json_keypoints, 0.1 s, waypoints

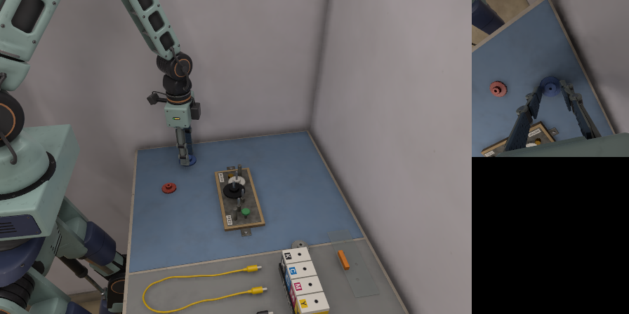R 351 251 854, 0 0 -100, 22 98 0, 44. Camera 411 -572 1515, 8 76 -64, 99 -12 -2
{"arm": {"points": [351.3, 250.7, 974.2, 344.4, 219.9, 854.1, 358.3, 282.0, 854.2]}}

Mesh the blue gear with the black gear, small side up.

{"arm": {"points": [350.7, 250.7, 969.6, 343.4, 220.2, 849.5, 357.6, 282.2, 849.7]}}
